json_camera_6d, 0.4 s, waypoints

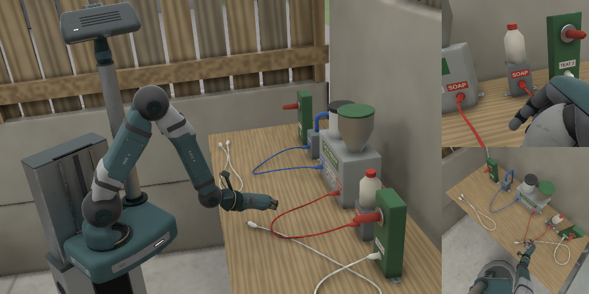R 163 194 1534, 46 26 85, 88 3 -48, 14, tips 15 26 124, 15 67 125, 6 43 74. Base. Camera 1780, -11 -90 -42
{"arm": {"position": [0.163, 0.194, 1.534], "rotation": [0.144, -0.966, 0.214, 0.878, 0.025, -0.478], "gripper": 0.014, "thumb": [0.015, 0.026, 0.124], "index": [0.015, 0.067, 0.125], "middle": [0.006, 0.043, 0.074]}, "base": [0.000, 0.000, 0.000]}

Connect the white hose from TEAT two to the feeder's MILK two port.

{"arm": {"position": [0.162, 0.195, 1.533], "rotation": [0.145, -0.966, 0.214, 0.877, 0.025, -0.480], "gripper": 0.014, "thumb": [0.015, 0.025, 0.124], "index": [0.015, 0.067, 0.125], "middle": [0.006, 0.043, 0.074]}, "base": [0.007, 0.000, 0.148]}
